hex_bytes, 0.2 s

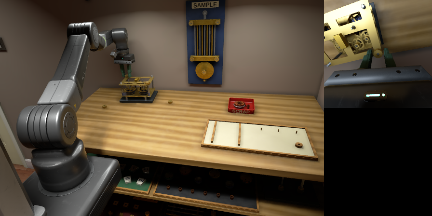R -242 471 1311, 0 100 0, -93 0 37, 30. Base. Camera 592, -4 47 88, 100 8 0

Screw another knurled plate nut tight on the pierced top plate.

8008027FA7FF8052CBBA3800800800
